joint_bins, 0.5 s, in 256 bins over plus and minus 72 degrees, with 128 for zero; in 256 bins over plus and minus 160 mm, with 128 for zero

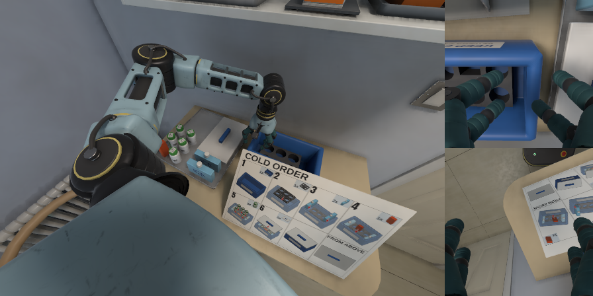R joints 116 68 -80 120 117 -113 -32, 353 -259 388, 0 0 -100, 0 100 0, 112, tips 19 -66 131, 19 66 131, -19 66 131, -19 -66 131. L joints 100 55 -106 108 -87 79 158, 463 223 172, 2 -1 -100, -28 96 -2, 51, tips 18 44 132, 19 -24 130, -19 -24 130, -19 23 130. Torso joints 780. Base. Head 46 53. Camera 105 53 622, 42 43 -80, 72 -70 0

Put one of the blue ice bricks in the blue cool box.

128 128 128 128 128 128 128 255 128 128 128 128 128 128 128 128 128 128 128 128 130 174 126 157 119 135 113 82 128 116 128 128 131 127 128 131 127 128 125 128 128 128 128 128 128 128
